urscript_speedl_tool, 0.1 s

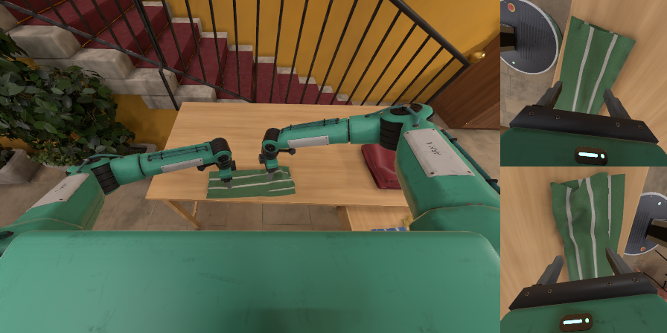R 82 691 423, -2 100 -2, 19 -1 -98, 85. L -102 691 377, 3 100 0, -15 0 99, 83. Base. Head 0 57. Camera 1606, 0 84 54, 100 0 0

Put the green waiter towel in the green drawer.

speedl(in_tool([-0.014, -0.031, 0.009, 0.04, -0.07, -0.43]), a=5) # right
rq_move(58) # right
speedl(in_tool([-0.028, -0.025, 0.005, -0.03, -0.11, -0.46]), a=5) # left
rq_move(68) # left
set_base([0.000, 0.000, 0.00])
set_head([0.00, 0.00])
